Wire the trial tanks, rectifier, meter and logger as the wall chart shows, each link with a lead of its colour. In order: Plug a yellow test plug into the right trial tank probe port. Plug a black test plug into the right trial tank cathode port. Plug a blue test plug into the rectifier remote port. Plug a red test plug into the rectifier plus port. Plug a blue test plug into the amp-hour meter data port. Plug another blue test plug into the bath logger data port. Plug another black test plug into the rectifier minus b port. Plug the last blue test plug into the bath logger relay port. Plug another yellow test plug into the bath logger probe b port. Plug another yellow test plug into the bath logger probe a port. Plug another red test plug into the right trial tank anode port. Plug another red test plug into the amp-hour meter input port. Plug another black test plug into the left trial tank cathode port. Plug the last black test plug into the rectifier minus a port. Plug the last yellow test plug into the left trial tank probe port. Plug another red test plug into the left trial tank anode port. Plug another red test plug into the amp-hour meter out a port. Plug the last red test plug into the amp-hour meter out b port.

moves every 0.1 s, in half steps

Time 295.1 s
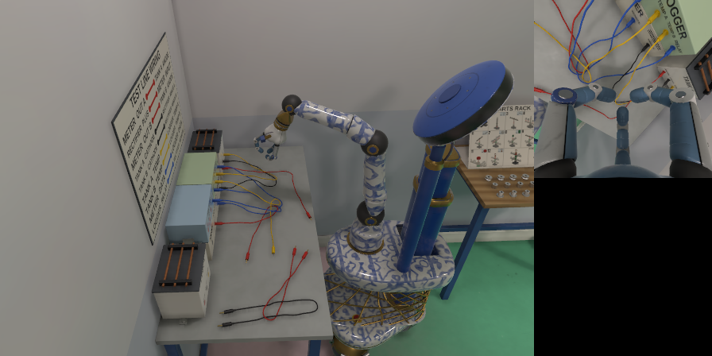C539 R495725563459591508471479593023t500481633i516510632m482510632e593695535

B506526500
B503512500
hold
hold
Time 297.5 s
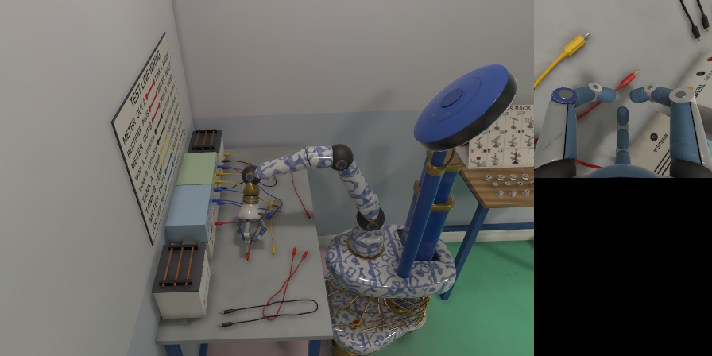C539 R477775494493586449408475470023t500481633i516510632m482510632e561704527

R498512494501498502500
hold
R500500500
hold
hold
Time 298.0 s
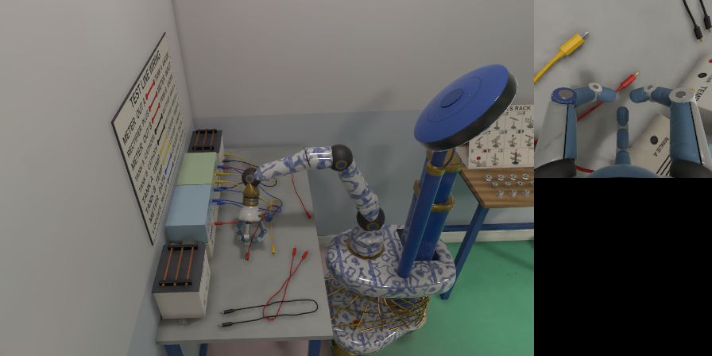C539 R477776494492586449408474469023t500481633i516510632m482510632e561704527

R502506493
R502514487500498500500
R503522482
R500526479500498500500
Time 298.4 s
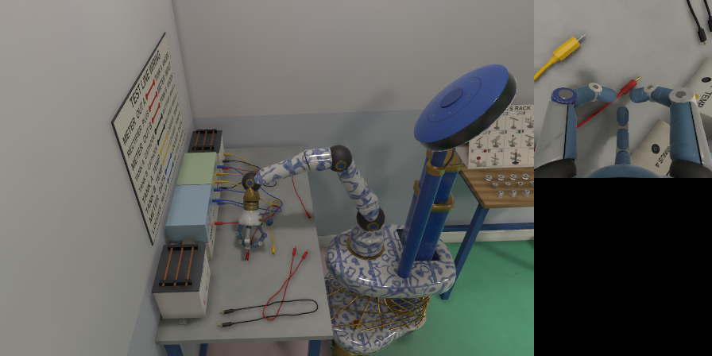C539 R478780491493586449409474468023t500481633i516510632m482510632e560704526

R497526484
R493522492
R497512497
hold
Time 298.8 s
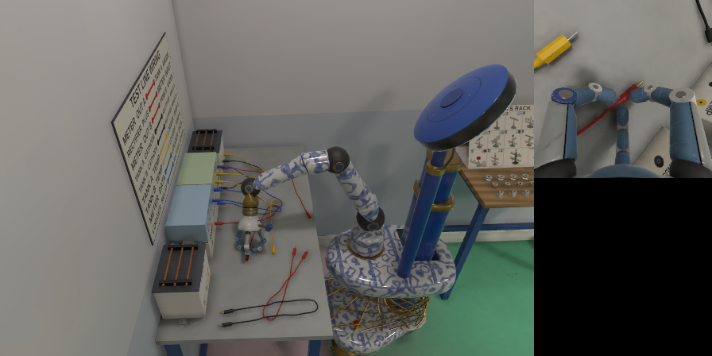C539 R477784489494586449409474468023t500481633i516510632m482510632e558705526

hold
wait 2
R498502501
R496506499
R496506499
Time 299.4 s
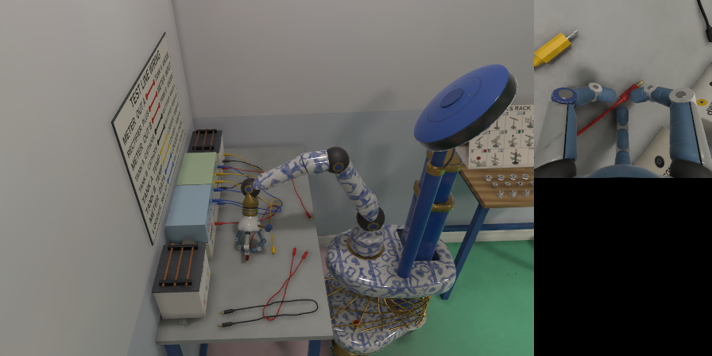C539 R477784489493586449409474468023t500481633i516510632m482510632e558706526

R496506499
R497506499
R497506499
R500500500
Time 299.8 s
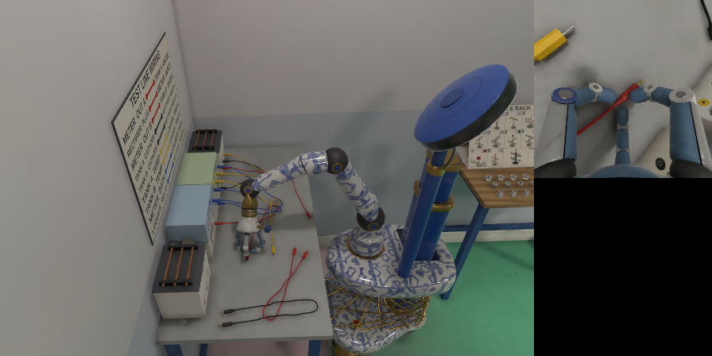C539 R476785489493586449409474468022t500481632i516510632m483509632e557706526

Rm501500501
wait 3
Rt500499500
Rt500505500i496498500m504497500
hold
Ri496498500m505497499
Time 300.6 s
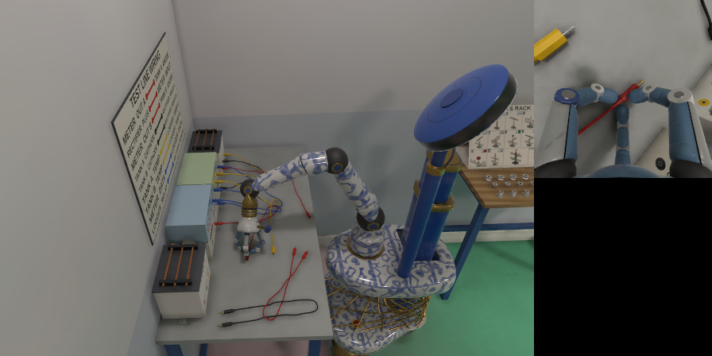C539 R476785489493586449409474468016t500484633i514509632m486508633e557706526

Rt500504500i496497500m505498499
Rt500504500i496497500m505498500
Rt500504500i501500500m504498500
Rt500504500m499500500
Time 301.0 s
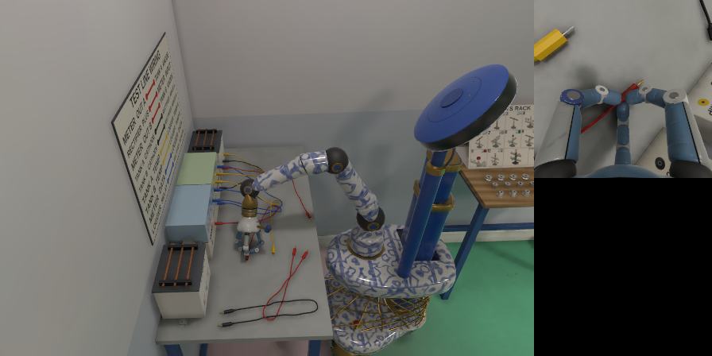C539 R476785489493586449409474468008t500489633i511506632m490506633e557706526

Rt500501499i498499499m502498498
Rt500503497i493496497m506496496
Ri493496496m507496495
Rt500504497i494497497m508496495
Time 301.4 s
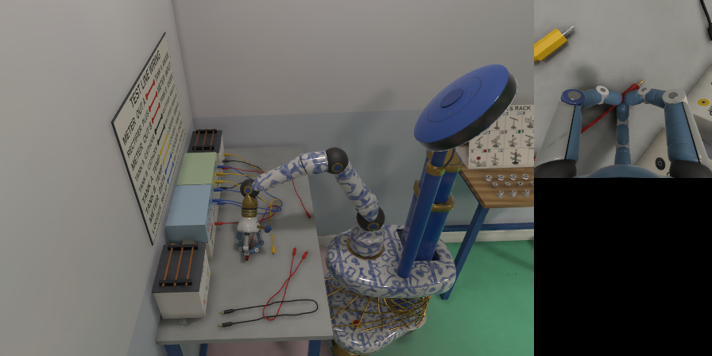C539 R476785489493586449409474468005t500489633i509505630m490505633e557706526

R500502500t500505496m508496494
R500504500t500506495i497499500m509495493
R500504500t500506496i495497498
Rm509494493
Rt500507495i494497497m510493492
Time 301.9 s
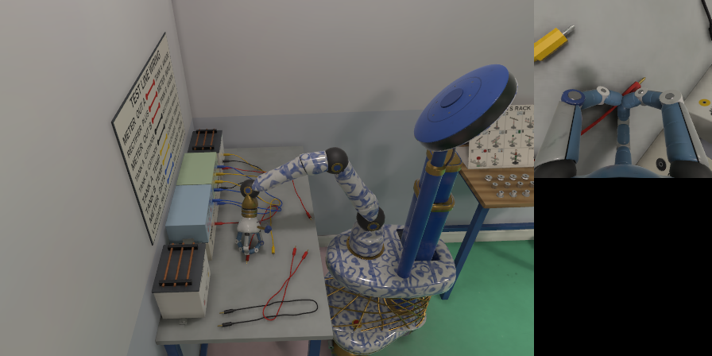C539 R476785489493586449409474468001t500490632i506503628m492506632e557706526

R500498500
R502490499
R502482499
R500476500t500507496i495497497m509494493
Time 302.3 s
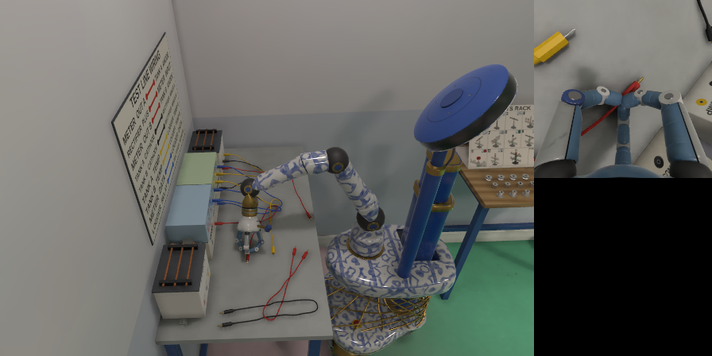C539 R476783489493586449409474468001t500490632i505503629m492506632e557706526

R498474501t500505497i497498499m508494495
R500474500m508494494
R500480500t500506496i496498498
hold
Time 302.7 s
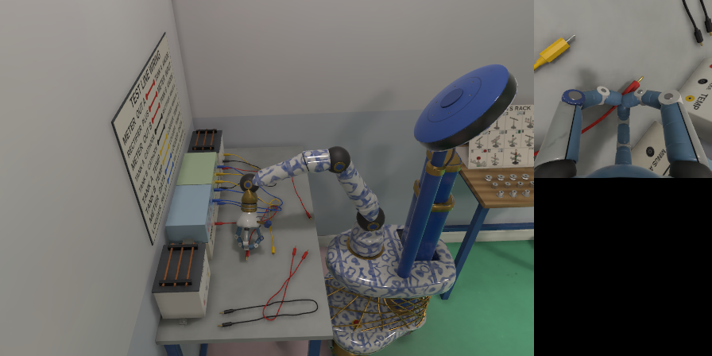C539 R476778489493586449409474468001t500490633i506503630m492506633e559705526

R500498500
hold
hold
R499512496
R498524494497500499500
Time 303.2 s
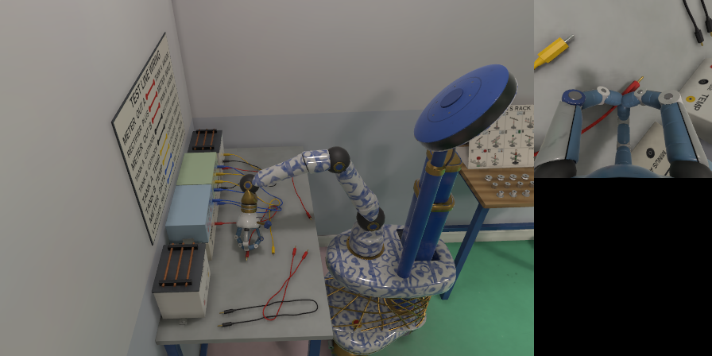C539 R476780488493586449409474468001t500490633i506503630m492506633e558705526

R498528494
R499526498500500500500t500506496
R499516498t500502497i500500499m504496495
R500506500t500495499i506504501m496501498
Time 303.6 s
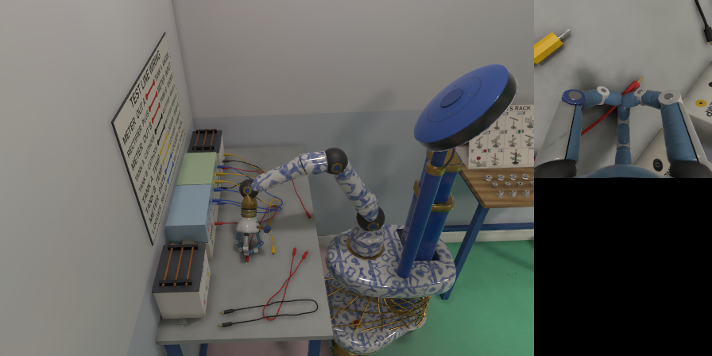C539 R476784488494586449409474468001t500490632i506503629m492505633e556706526

R500500500t500491500i511507503m491504500
R500496500t500490502i511507504m491505501
R500494500t500494501i507504502
R500490500t500498500m497501500
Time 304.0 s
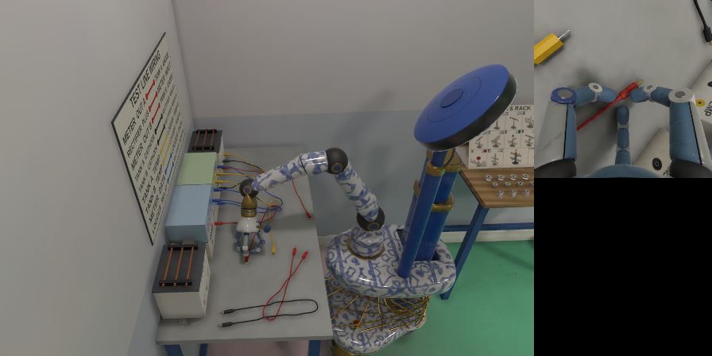C539 R476784488494586449409474468023t500480633i517510633m484510633e557706526

R500482500m499500500
R501474502
R501472508
R500474515
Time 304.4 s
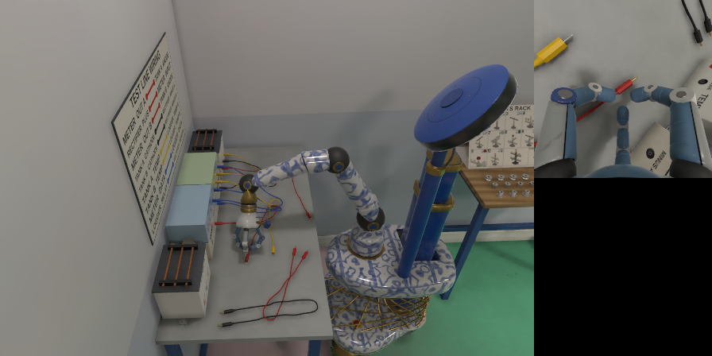C539 R476778489494586449409474468023t500480633i517510633m483510633e558706526

R502480518
R504488518
R503494510
R501498502
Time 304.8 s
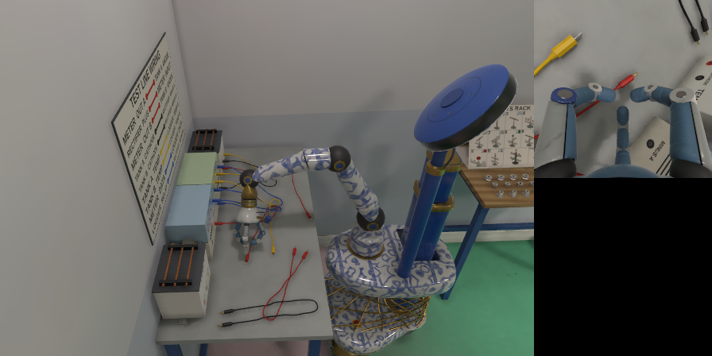C539 R476776492494586449409474468023t500480633i517510633m483510633e559705527

hold
hold
hold
R503506495500502500500
R505514488500506500500
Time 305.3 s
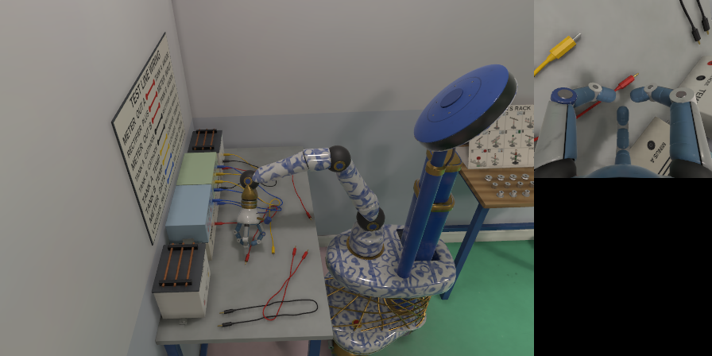C539 R476777491493586449408474469023t500480633i517510633m483510633e559705527

R507522481500510500500
R507526481500510500500
R500524485500506500500
R495520491500504500500
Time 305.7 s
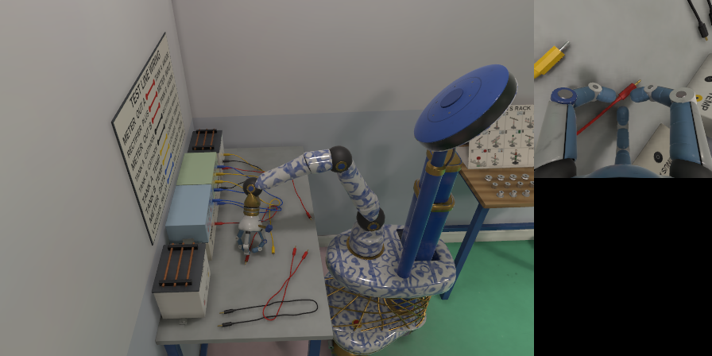C539 R477782487490586449407475475023t500480633i517510633m483510633e560704525

R497512497
R500504500
hold
hold
hold
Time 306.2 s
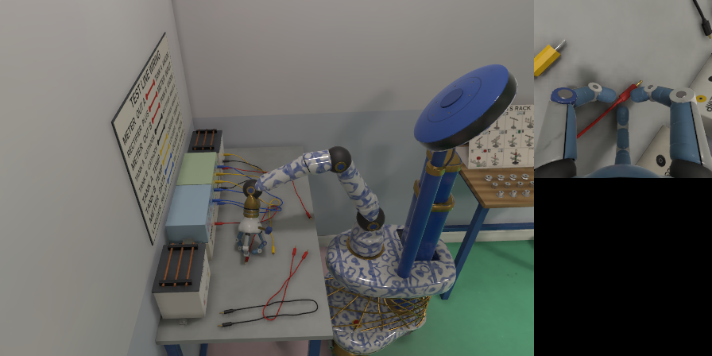C539 R476784487490586449407474475023t500480633i517510633m483510633e559705525

R500502500
R497504499
R496506499
R496508499
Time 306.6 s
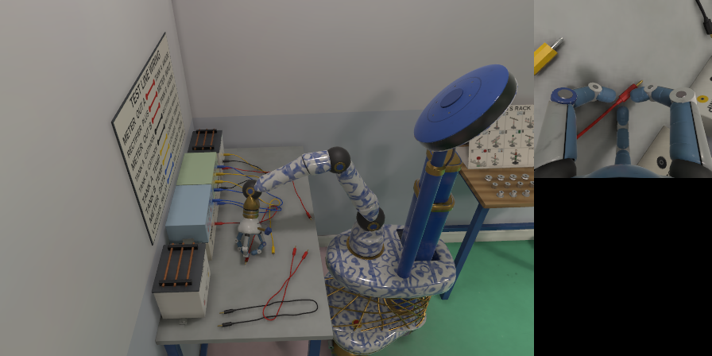C539 R476785487490586449407474475023t500480633i517510633m483510633e559705525

R497508499
R497506499
R500500500
hold
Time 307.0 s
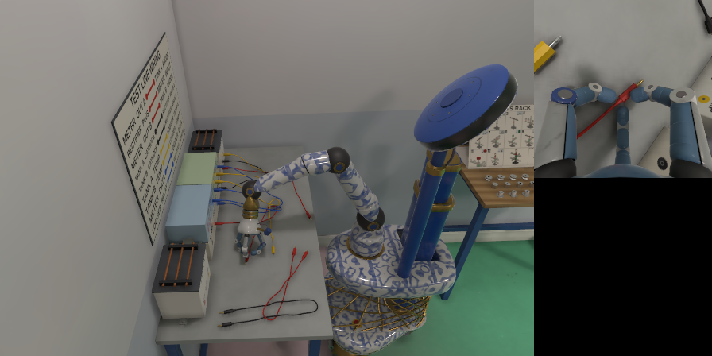C539 R476785487490586449406475475023t500481632i517510633m484510632e558705525

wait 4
Rt500505500i496497500m504498500
hold
Ri496498500m504498500
Rt500504500i495498500m504497500
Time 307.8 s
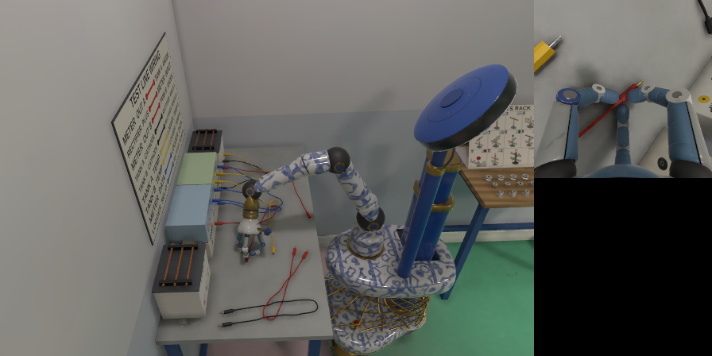C539 R476785487490586449407475475015t500485632i514508633m486508633e558705525

Rt500504500i495498500m504497500
Rt500504500i500501500m504497500
Rt500504500i501501500m505498500
Rt500501499i497498498m503498498
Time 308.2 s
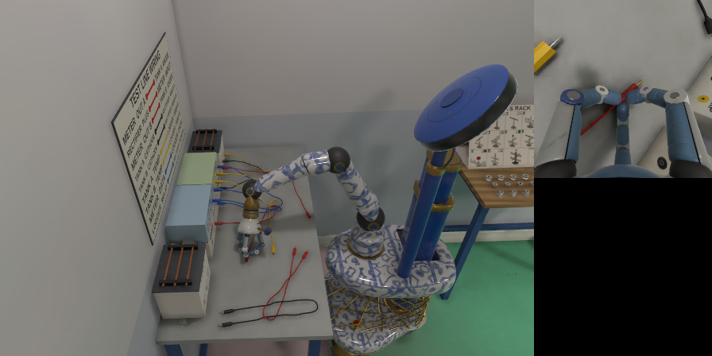C539 R476785487490586449407474475008t500489633i512508633m491506633e558705525

Rt500502498i493496496m504497496
hold
Ri496497498
R500502500t500503497i498499500m504497496
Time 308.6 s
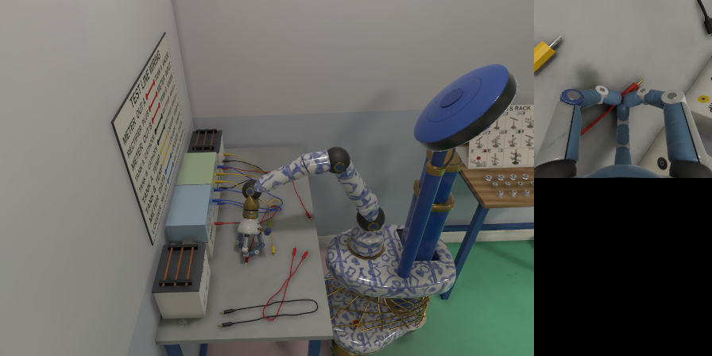C539 R476785487490586449407474475005t500489633i508505630m491505633e558705525

R500504500t500504497i499499501m505497495
R500506500t500504496m506496494
hold
R500504500
R500498500m506495495
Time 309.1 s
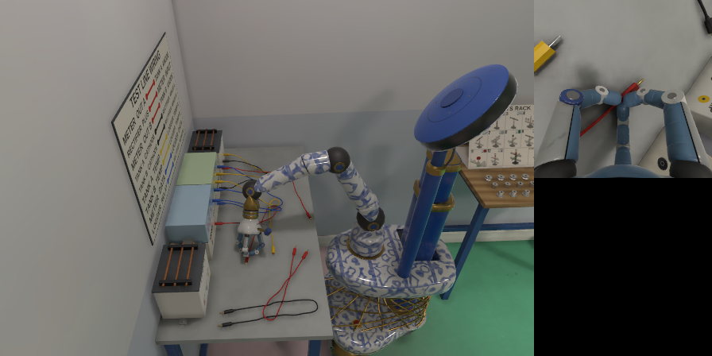C539 R476785487490585449407474475005t500489632i508505629m491505632e558705525

R500492500t500505497
R500484500
R502476499t500506495i498498500m507494493
R502474499t500506496i493496495m509495493
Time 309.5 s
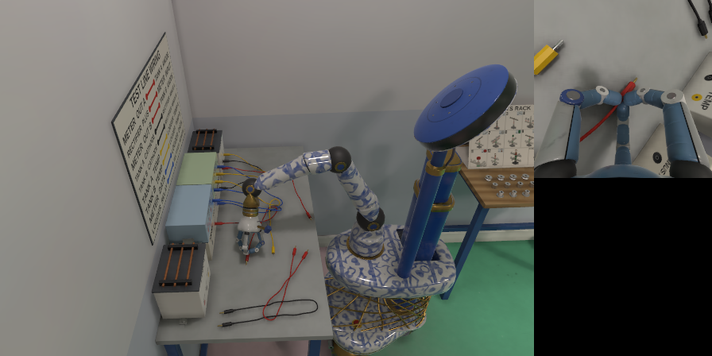C539 R476782487490586449406475475004t500489632i509505631m491505632e559705525

R500474500t500505497i494496496m507496495
R498480501
R500490500t500504498i497499499m506496496
Rt500505497i496498498m507495495
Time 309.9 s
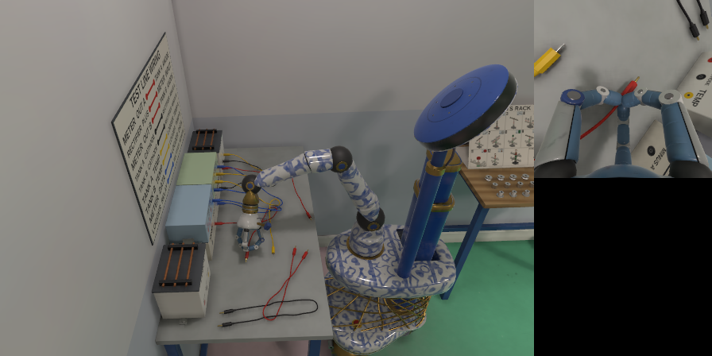C539 R476778487490586449406475475001t500490632i506503630m492505632e560704525

hold
hold
R501494508500514500500
R500486519500528500500
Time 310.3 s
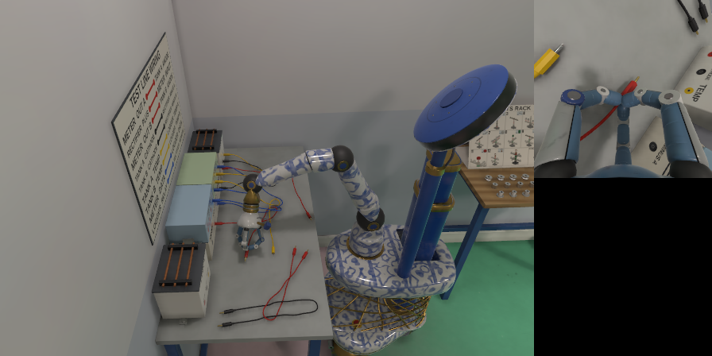C539 R476777488486586450405475482001t500490632i506503630m492505632e562704525

R502484527500542500500
R500486532500552500500t500506497i495497497m508494494
R501490535500556500500t500507496i494497496m509494493
R501498535500558500500t500508495i493496495m511493492
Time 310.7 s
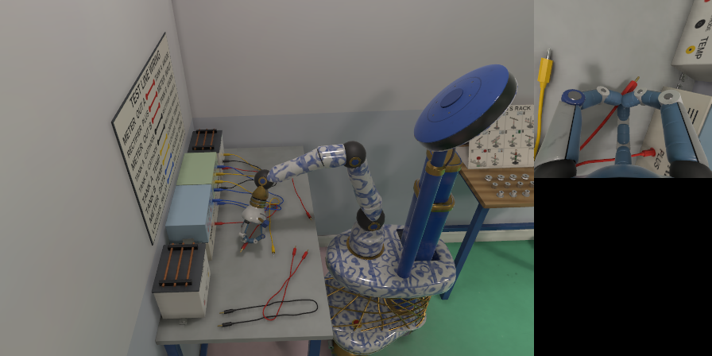C539 R475775496468585459406475521001t500490632i506503630m492505633e572699525

R501500535500558500500i492496495
R503500535500558500500
R503502535502558499500
R501506535502556499500
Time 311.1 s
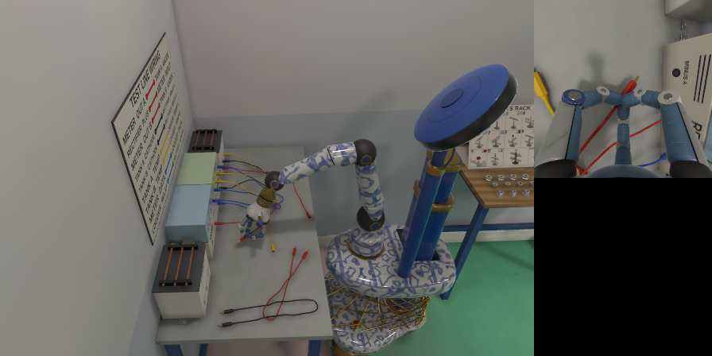C539 R475775504454586477424475560001t500490633i505503630m492505633e580697524

R501520535500554500500
R502534533500552500500
R502538520502536499500
R501536510502520499500t500509494m511493491
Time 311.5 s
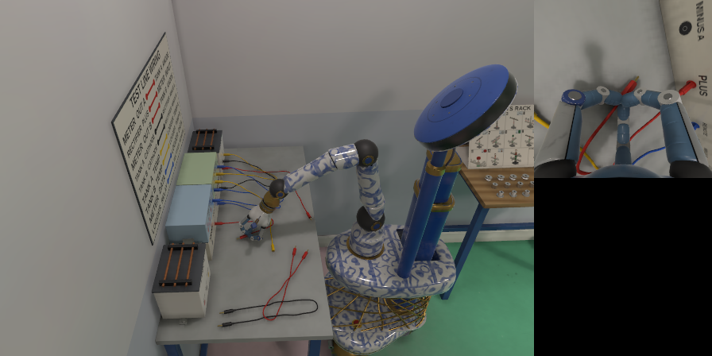C539 R475782510449586493446475581001t500490633i505503630m492505633e581697523

R500524506t500504496i497498497m507495494
Rt500496499i505503501m498500498
Rt500491500i511507502m492504499
R500498500t500490501i511507503m490505500
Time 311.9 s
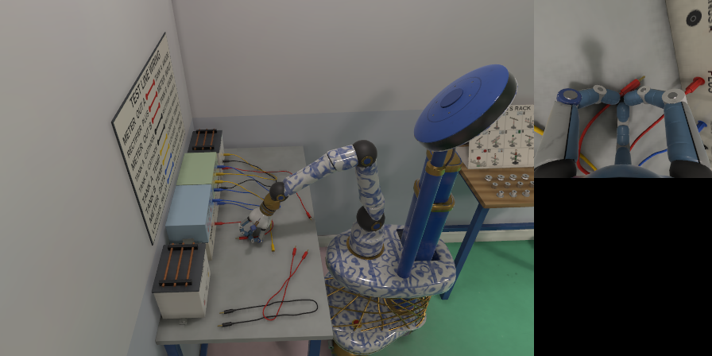C539 R475785511449586494448475582007t500486632i509505631m491506631e580697522

R500494500
R500490500t500498500m496502501
R500482500
R504472501
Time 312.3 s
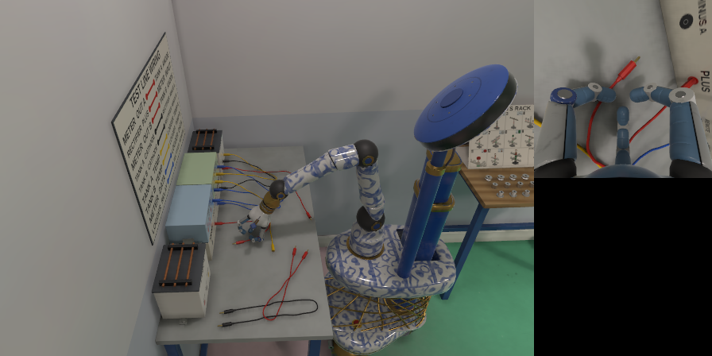C539 R475781511449586494448475582023t500480633i517510633m483510633e581697523

R522462503
R535456506
R527470504
hold
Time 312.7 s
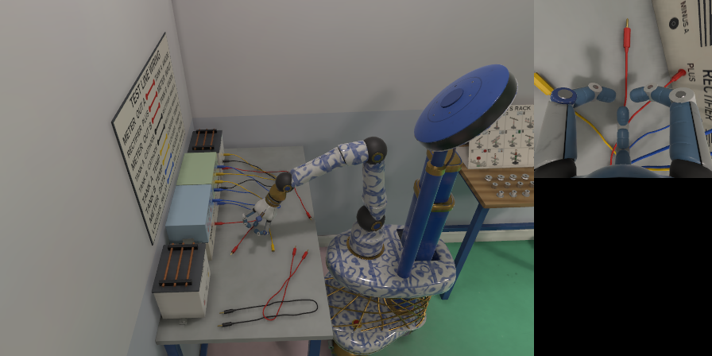C539 R480774512448585494448474582023t500480633i517510633m483510633e589695524

hold
R501500502
hold
R500500500
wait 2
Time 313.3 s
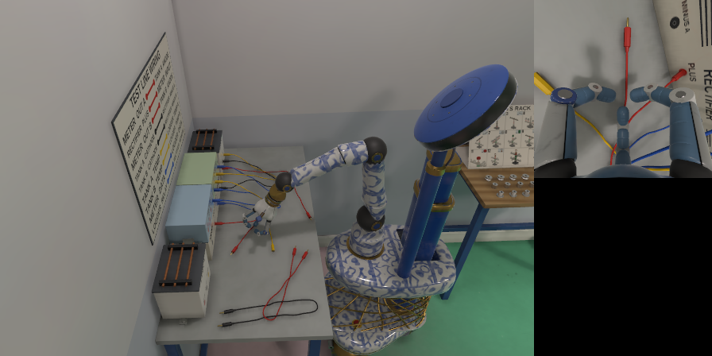C539 R480774512449586494448475582023t500480633i517510633m483510633e589695524

R495484497500492500500
R490470495500480500500
R483470493500464500500
R477476488500450500500
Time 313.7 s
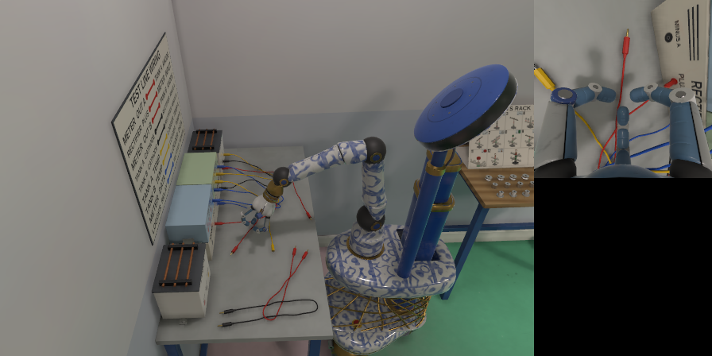C539 R478770510450586486436475572023t500481633i517510633m483510633e588696525

R473486488500442500500
R472496486500438500500
R470506486499438503500
R472512486499440503500
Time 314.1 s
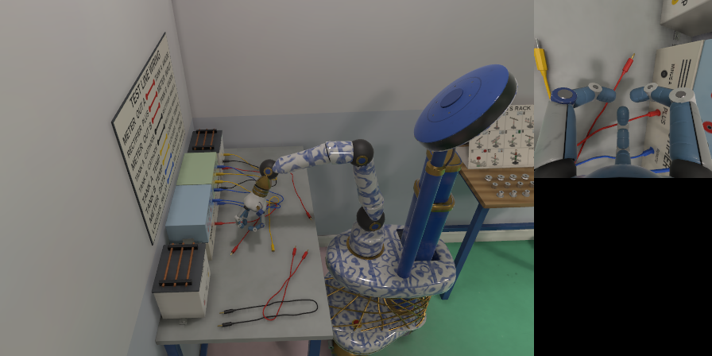C539 R473768507461586466411474537023t500481633i517510633m483510633e576698525

R476524483500448500500
R477534482500460500500
R483532487498474501500
R491524490500486500500
